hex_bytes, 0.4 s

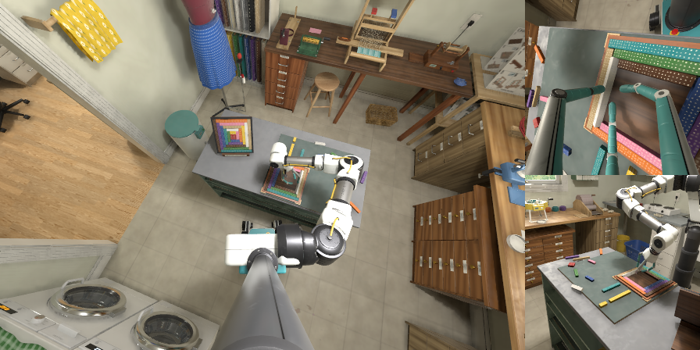R 210 1103 383, 43 85 -30, -70 53 48, 34, tips 0 -23 199, 20 11 199, -20 11 199. Base. Camera 1165, 0 93 36, 100 0 0

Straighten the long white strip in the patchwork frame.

79D7FD86D8476E2648CE3800800800800800800800800800800800800
